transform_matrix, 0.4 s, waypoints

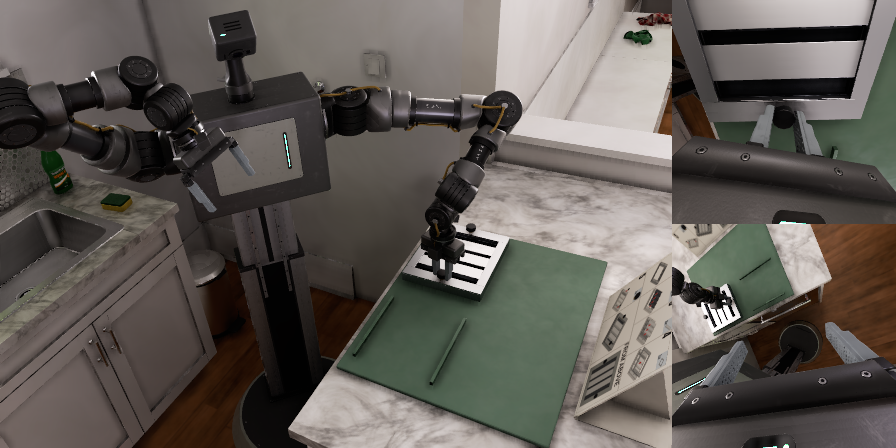R 311 -84 510, 22 38 -90, 53 -82 -22, 110. L 274 427 64, 0 0 -100, 87 49 0, 28. Base. Camera 1426 -111 1184, -79 18 -59, 29 95 -10
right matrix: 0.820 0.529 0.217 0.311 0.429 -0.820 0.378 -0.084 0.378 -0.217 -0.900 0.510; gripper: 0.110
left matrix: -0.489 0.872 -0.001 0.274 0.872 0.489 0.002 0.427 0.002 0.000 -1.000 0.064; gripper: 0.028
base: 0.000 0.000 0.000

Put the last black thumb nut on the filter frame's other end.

right matrix: 0.820 0.529 0.217 0.312 0.429 -0.820 0.378 -0.083 0.378 -0.217 -0.900 0.510
left matrix: 0.417 0.909 0.001 0.274 0.909 -0.417 0.001 0.427 0.001 0.001 -1.000 0.063; gripper: 0.000
